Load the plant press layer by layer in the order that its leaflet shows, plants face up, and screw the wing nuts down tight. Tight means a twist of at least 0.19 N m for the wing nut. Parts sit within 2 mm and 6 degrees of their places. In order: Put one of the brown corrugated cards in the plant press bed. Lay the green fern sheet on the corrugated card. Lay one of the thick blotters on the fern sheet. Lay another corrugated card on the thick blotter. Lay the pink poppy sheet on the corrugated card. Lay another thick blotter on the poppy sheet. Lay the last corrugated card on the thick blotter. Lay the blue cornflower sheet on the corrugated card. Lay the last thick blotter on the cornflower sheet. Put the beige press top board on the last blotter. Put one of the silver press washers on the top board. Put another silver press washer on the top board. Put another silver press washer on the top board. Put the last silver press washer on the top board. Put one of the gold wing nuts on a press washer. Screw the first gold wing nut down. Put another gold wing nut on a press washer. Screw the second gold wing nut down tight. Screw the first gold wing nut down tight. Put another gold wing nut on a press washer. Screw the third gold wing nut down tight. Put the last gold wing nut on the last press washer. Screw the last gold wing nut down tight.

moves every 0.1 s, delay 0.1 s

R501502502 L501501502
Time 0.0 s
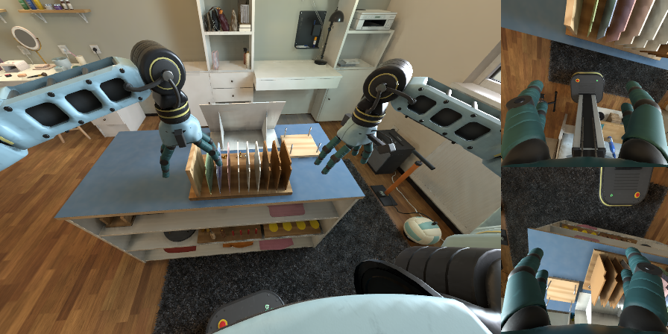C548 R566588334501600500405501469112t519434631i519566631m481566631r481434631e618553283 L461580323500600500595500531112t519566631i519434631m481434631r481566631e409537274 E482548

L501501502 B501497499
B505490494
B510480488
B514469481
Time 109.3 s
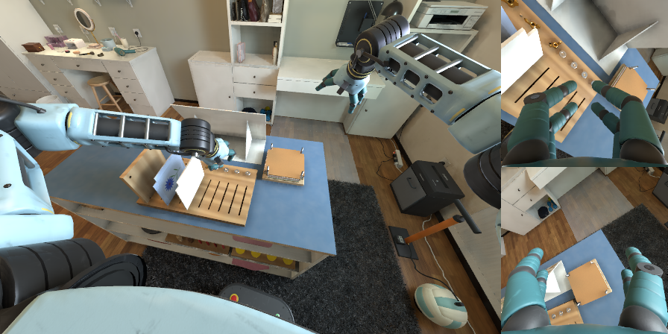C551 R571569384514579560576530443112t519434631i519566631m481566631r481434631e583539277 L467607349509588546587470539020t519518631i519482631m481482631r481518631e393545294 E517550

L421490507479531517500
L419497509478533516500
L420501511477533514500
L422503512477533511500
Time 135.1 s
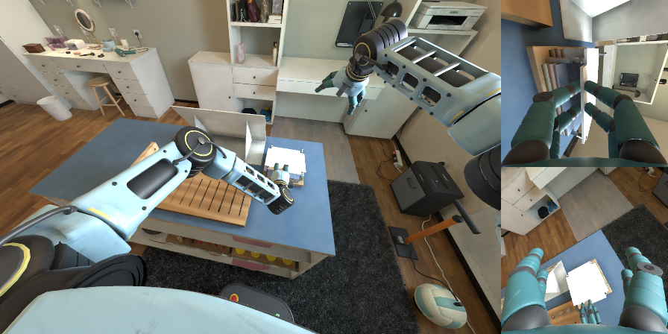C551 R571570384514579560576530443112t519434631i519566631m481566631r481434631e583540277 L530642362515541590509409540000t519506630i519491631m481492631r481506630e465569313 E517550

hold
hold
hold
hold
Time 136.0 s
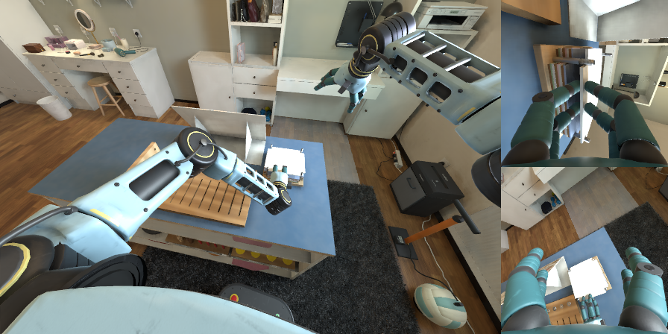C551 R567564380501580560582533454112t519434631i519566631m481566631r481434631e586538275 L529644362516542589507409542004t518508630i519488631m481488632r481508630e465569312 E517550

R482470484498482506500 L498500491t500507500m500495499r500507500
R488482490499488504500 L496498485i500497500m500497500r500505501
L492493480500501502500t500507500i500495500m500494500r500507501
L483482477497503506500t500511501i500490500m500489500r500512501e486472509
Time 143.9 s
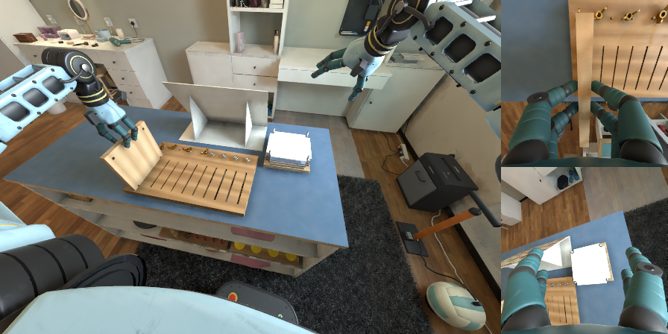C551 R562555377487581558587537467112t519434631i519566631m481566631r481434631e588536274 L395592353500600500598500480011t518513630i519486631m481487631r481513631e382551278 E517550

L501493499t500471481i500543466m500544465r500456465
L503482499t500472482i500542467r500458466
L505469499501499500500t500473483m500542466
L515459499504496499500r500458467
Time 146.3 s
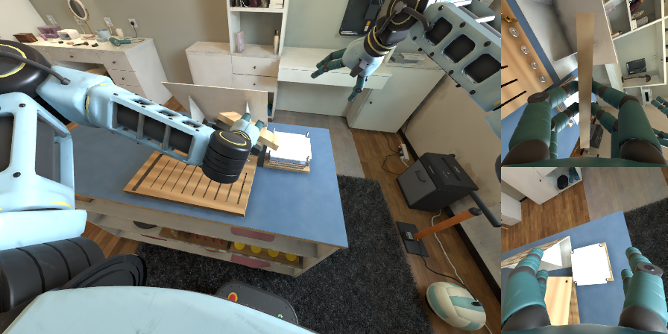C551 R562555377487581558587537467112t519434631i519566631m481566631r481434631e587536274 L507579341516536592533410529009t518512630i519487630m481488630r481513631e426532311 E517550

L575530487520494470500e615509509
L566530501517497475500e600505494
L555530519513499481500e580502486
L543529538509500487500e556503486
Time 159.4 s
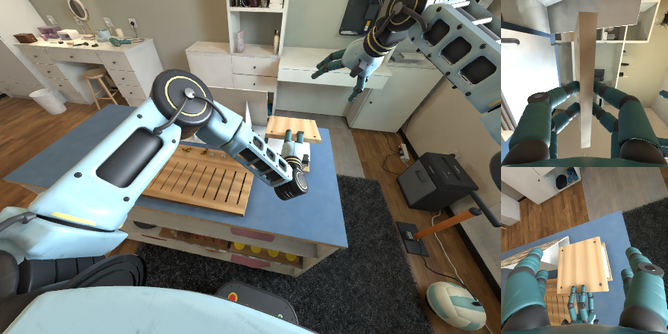C551 R562556377488581557587536467112t519434631i519566631m481566631r481434631e587537274 L535597362519510598502401510009t519513630i519488630m481488630r481513631e468541311 E517550

L500505499
L500511500
L501519501t499472483i500538475r500456458e507511499
L501524501502501499500e508514499
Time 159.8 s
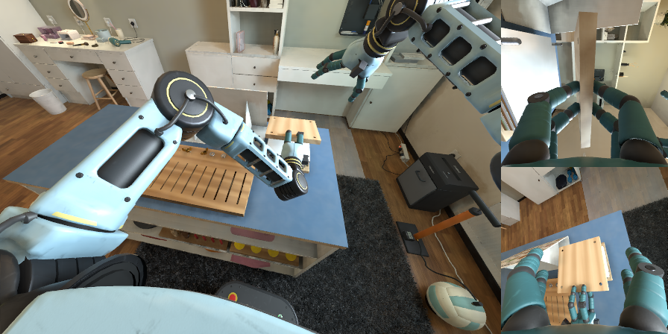C551 R562556377488581557587536467112t519434631i519566631m481566631r481434631e587537274 L535600362519510598502401510009t519513630i519488630m481488630r481513631e469543311 E517550

L501523500
L500519499502500500500
L500513499502500500500
L499509498
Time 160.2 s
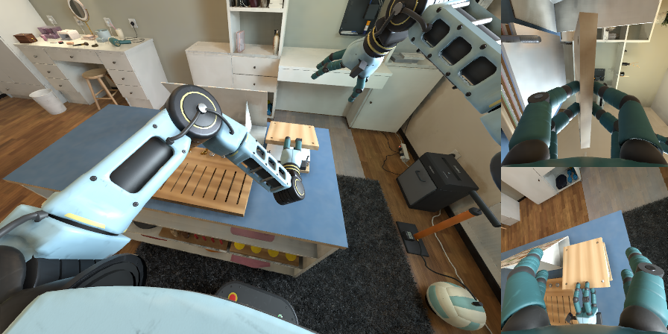C551 R562556377488581557587536467112t519434631i519566631m481566631r481434631e587537274 L536606363520509598502400509009t518513630i519488630m481488630r481513631e471548311 E517550

L498505498
L498504497
L499503496
L501503496
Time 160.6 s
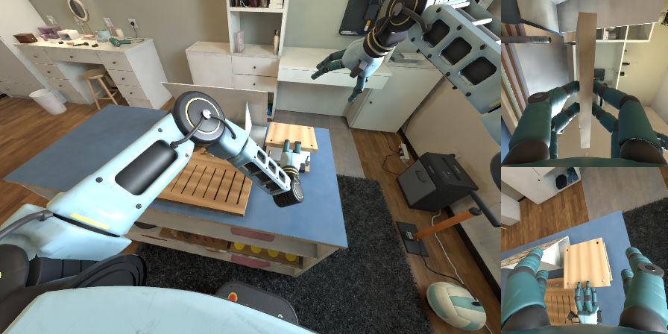C551 R562556377488581557587536467112t519434631i519566631m481566631r481434631e587537274 L535608362520509598502400509009t518513630i519488630m481488630r481513631e472549311 E517550

L500503496
L498503497
L498502498
L499502498
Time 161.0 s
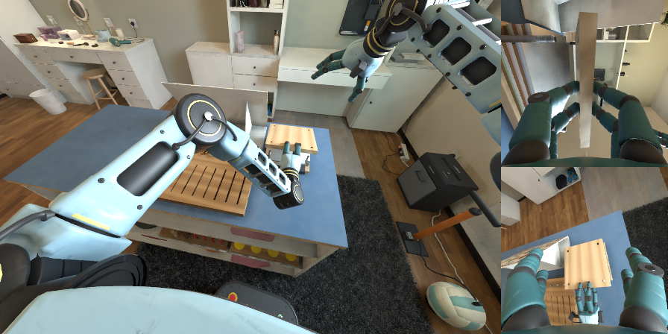C551 R562556377488581557587536467112t519434631i519566631m481566631r481434631e587537274 L535609362520509598502400509009t518513630i519488630m481488630r481513631e472550311 E517550

L500503498
L500504499
L499506499
L499508498
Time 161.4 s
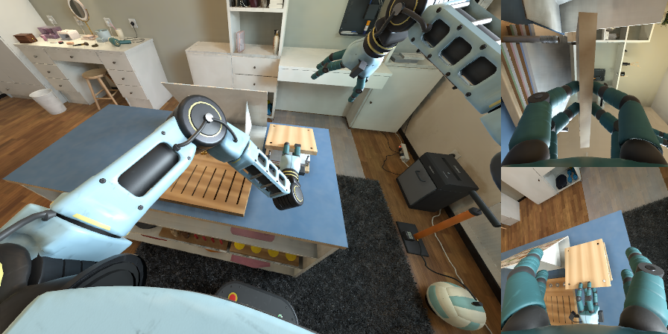C551 R562556377488581557587536467112t519434631i519566631m481566631r481434631e587537274 L536610362519509598502400509009t518513630i519488630m481488630r481513631e473551311 E517550

L499510498499500500500
L499512498498500500500
L499512498497500501500
L499511498497500501500
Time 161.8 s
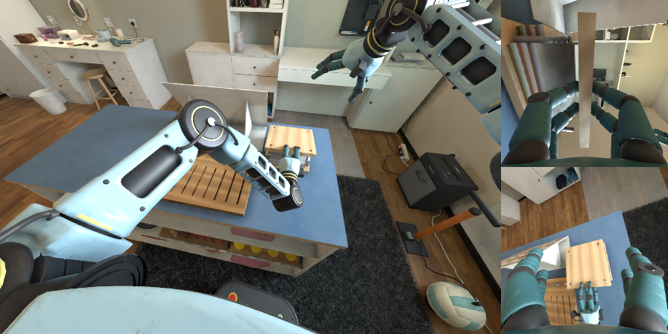C551 R562556377488581557587536467112t519434631i519566631m481566631r481434631e587537274 L535614361519511598502401511009t518512629i519487630m481487631r481512630e473553311 E517550

L499510499497501501500t501474485i500540473m500542469
L499509499497501501500
L499508499496500501500i500541471m500542468r500458460e499496500
L499507499496500500500
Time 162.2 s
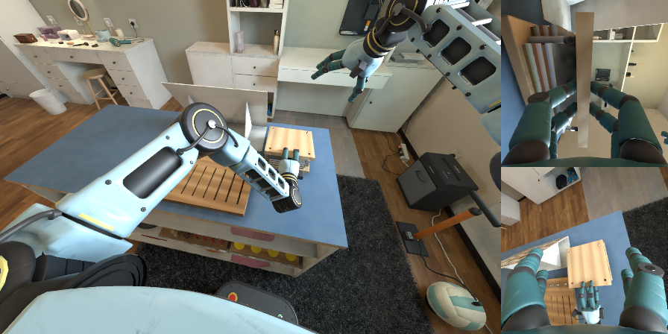C551 R562556377488581557587536467112t519434631i519566631m481566631r481434631e587537274 L535617361520514597503401514009t519511629i519486631m481486631r481511630e473554311 E517550

Lm500543466
hold
hold
R505502491 L500501499498500501500t500481490i500533481m500535478r500465473
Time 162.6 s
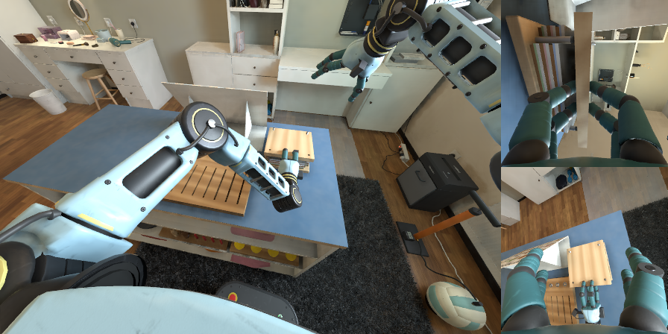C551 R562556377488581557587536467112t519434631i519566631m481566631r481434631e587537275 L535618361519517597503402517009t519511629i519486631m481486631r481511629e473553311 E517550

R512503482 L500500499496500501500t500493497i500512495m500513494r500486493
R526504466 L500500500491500502500t500501500i500499500m500499500r500501500
R538505451 L500499501487500503500
R548507440 L500498501484501503500t500502500i500498500m500498500r500502500
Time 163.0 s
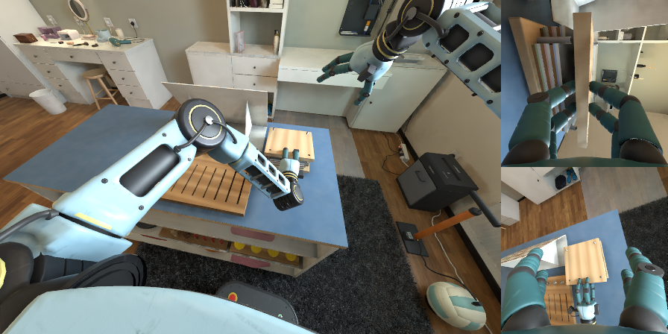C551 R569557369488581558587536467112t519434631i519566631m481566631r481434631e598538268 L535618361518525595505403525013t519513629i519484631m481484631r481513630e471551312 E517550

R553508434499499500500 L500497501483501503500t500500499i500500499m500500499r500500499
R554509431e550510438 L499497500484500503500t500507500i500493499m500493499r500507500
R554509431498499499500 L499497499487500503500t500508501i500493499m500492499r500508500
R552508431 L499497496490500502500t500508502i500492500m500492500r500508502
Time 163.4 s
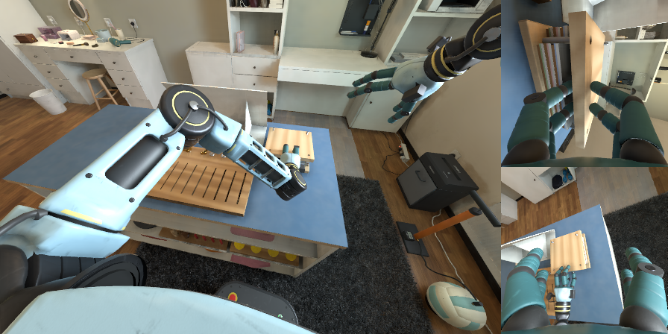C551 R588559345488581558587536467112t519434631i519566631m481566631r481434631e616543248 L535617361517543588509410543026t519520630i519478631m481478631r481520630e466546313 E517550

R549508435 L498499493i500493500m500493500r500505501
R540506447 L497503490r500503501
R529505462 L497506490498500500500t500501500
R516503478 L497509492t500501500
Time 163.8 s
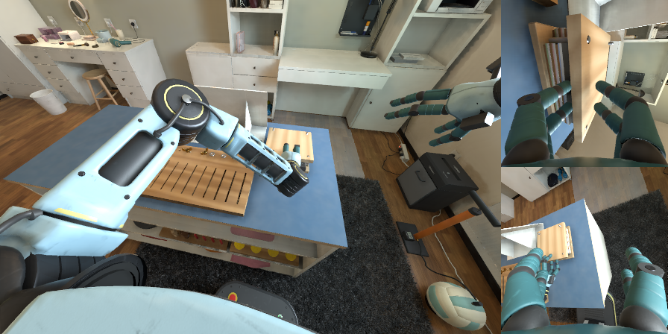C551 R600561330489581558588536467112t519434631i519566631m481566631r481434631e623547230 L535618359517547587509412546034t519523631i519474631m481474631r481523631e465546314 E517550

L497511494r500501500
L498513495i500502500m500502500e504504499
L498512495i500503500m500503500e504503499
L497503490e501496499
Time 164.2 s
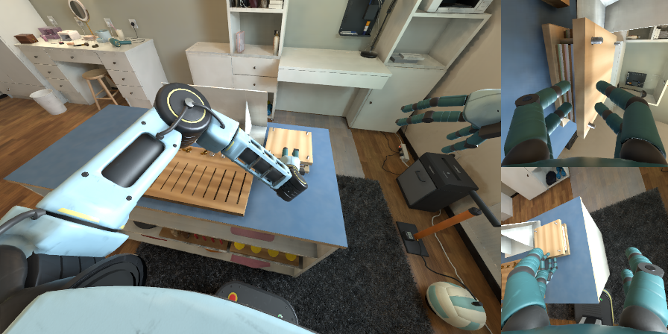C551 R602561328488581557588535467112t519434631i519566631m481566631r481434631e624547227 L535621357517548586509412547034t519524631i519474631m481474631r481524631e466547313 E517550

L495493485500501501500i500502500m500502500e498488499
L493485482497503506500
L491483484494506512500
L489484491489511520500
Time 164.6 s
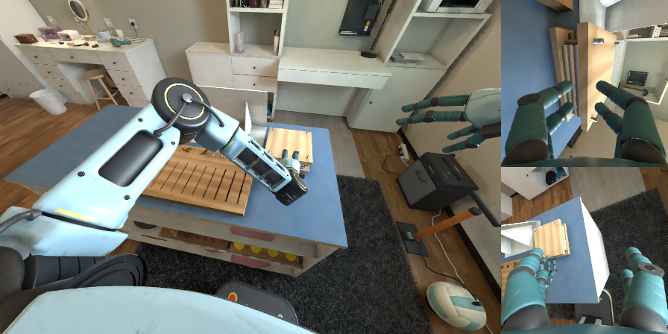C551 R602561328488582557588535467112t519434631i519566631m481566631r481434631e624547227 L533618353517551585515414549032t519524631i519475631m481476631r481524631e465542313 E517550

L488487497486516526500
L487488502483520530500
L487489503481523530500
L487489504480526529500
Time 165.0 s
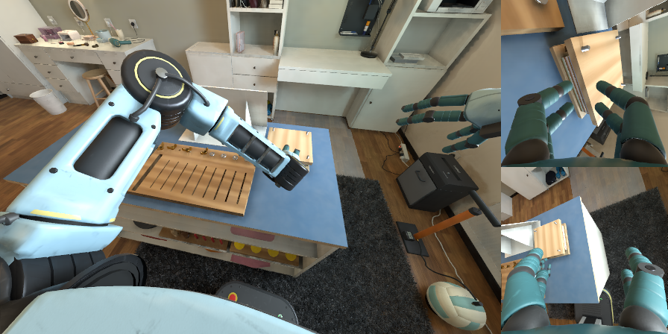C551 R602561328488582557588535467112t519434631i519566631m481566631r481434631e624547228 L529615352514569571549433555032t519524631i519476631m481476631r481524631e459533312 E517550

L487490504480528527500
L487490505480529526500
L487490505479531524500
L486491505479532522500
